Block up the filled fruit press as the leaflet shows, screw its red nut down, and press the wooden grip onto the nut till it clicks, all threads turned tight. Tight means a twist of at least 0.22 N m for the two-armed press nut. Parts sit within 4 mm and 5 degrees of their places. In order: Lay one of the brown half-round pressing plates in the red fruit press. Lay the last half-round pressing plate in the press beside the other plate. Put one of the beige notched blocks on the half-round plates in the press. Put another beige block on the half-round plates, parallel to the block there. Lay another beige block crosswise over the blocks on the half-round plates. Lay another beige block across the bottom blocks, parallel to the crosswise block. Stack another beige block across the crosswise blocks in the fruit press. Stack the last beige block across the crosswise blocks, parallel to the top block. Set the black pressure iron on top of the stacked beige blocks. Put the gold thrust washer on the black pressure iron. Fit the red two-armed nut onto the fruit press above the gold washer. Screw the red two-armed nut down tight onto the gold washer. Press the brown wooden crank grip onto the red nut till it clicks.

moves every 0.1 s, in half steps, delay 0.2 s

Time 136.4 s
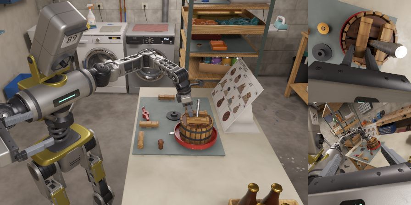C532 R421607389569507572568525431110e356668367 L545677505529596499497500400037e490628566

L497488501
L495466502
L486452515
L473454542
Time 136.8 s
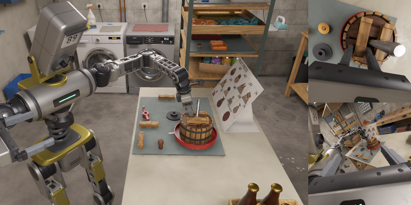C532 R422607389569507572568525431110e356668367 L545675505529596499497500400037e490628566

L465472568
L465500583e420470559
L464522589500500500500e411472555
L466530590
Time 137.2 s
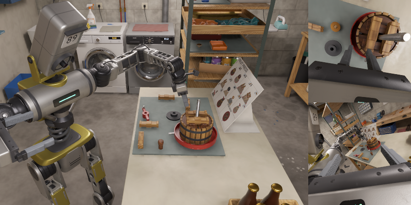C532 R421607389569507572568525431110e356668367 L539667516530596499497500400037e483624573

L467532588500502500500
L467534588
L467534588501500498500
L467534588e422488516
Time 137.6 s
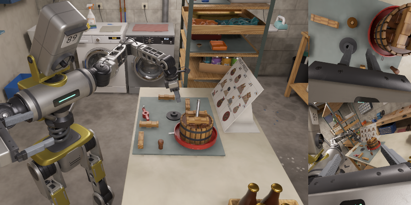C532 R421607389569507572568525431110e356668367 L530675538530595499496500400037e458616584

L467534588e428498512
L467534588
L467534588
L467534588500502500500
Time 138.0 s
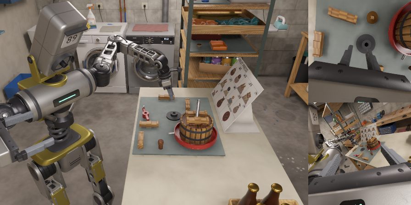C532 R422607389569507572568525431110e356668367 L523683558531595499496500400037e442614587

L468532589e451512501
L468532589501500498500
L468532585
L470530577
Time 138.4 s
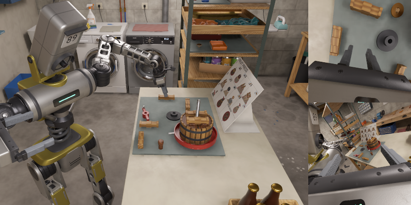C532 R421607389569507572568525431110e356668367 L516690578531595498496500400037e431615587

L475526566
L482520551
L489512532
L494504513
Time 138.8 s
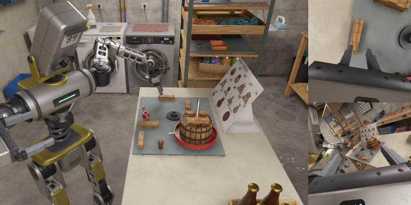C532 R421607389569507572568525431110e356668367 L510696592532595498496500400037e426618587

hold
L500500500
hold
L504512500e504512502
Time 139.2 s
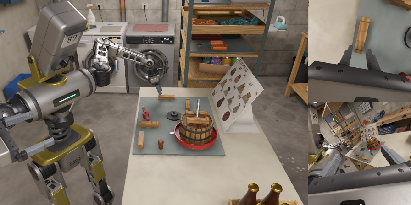C532 R421607389569507572568525431110e356668367 L510696594532595499496500400037e425618587

L512530499
L515538501
L513534502
L506524501
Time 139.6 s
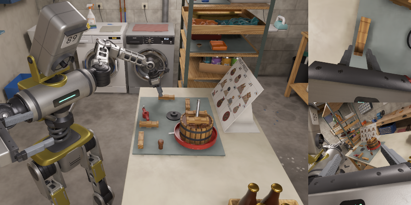C532 R422607389569507572568525431110e356668367 L512702594531595499496500400037e428621588

hold
L500502500
hold
hold
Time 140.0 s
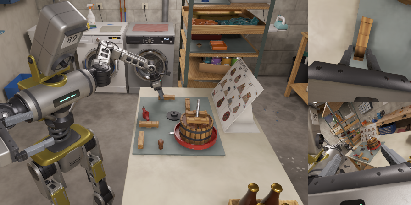C532 R421607389569507572568525431110e356668367 L513705594531595499496500400037e430623588

L500500500500500500463
hold
hold
L500500500
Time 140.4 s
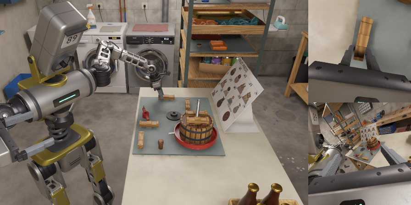C532 R421607389569507572568525431110e356668367 L512705594532595499496500400025e430623588

L502486496500502500500
L505462494500506500500
L518446476500518500500
L538442447500534500500e521496501
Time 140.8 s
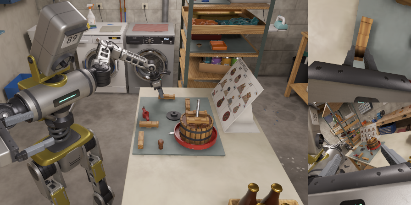C532 R422607389569507572568525431110e356668367 L513703594531595498495500400025e430622588

L556446429500546500500e539504503
L561452423498554499500e555504502
L561458418498556499500e564506500
L563460419500556500500e575510496
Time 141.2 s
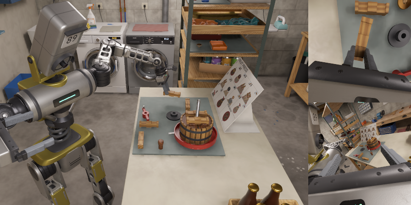C532 R422607389569507572568525431110e356668367 L522690582530595490467500406025e434620588

L563460419500556500500e579512492
L561462418500556500500
L561462418500556500500
L560462420500556500500
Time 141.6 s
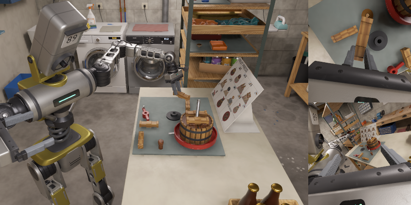C532 R422607389569507572568525431110e356668367 L536681564522595478430500429025e450622587

L560462420499556497500
L560462420499556497500
L556464416500552500500
L551468411500548500500
